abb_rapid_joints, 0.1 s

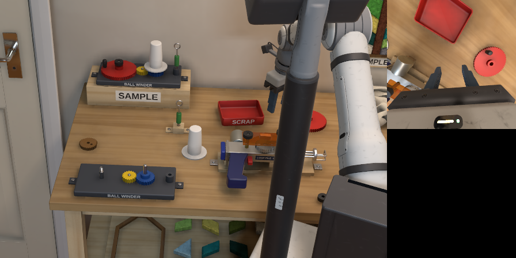R joints -31 40 86 4 50 -36, 584 334 106, 3 8 -100, 91 -42 -1, 48. Torso joints 488. Camera -975 -23 1111, 76 30 -57, 39 -92 4
MoveAbsJ [-31.4,40.4,86.2,4.0,49.9,-36.2], vmax, fine, tool0;
g_MoveTo 47.8;
Set_torso [487.9];

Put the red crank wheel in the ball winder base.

MoveAbsJ [-27.4,45.0,78.2,2.7,54.9,-39.2], vmax, fine, tool0;
